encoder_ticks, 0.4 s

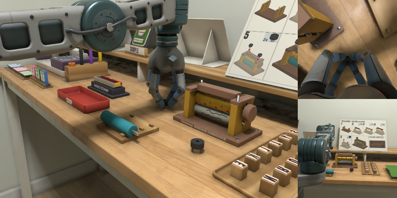R joints 70 -66 79 11 -57 90 -44, 637 -128 25, 0 0 -100, -11 99 0, 22, tips 0 -20 157, 21 0 157, 0 21 156, -20 0 156. Torso joints 522. Base. Camera 87 -639 280, 65 69 -32, 73 -69 1
2842,1297,2942,2176,1405,3074,1550,22,0,-20,157,21,0,157,0,21,156,-20,0,156,522,0,0,2048

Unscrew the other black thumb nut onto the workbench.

2842,1297,2942,2177,1405,3074,1550,42,0,-32,157,32,0,156,0,33,156,-32,0,157,522,0,0,2048
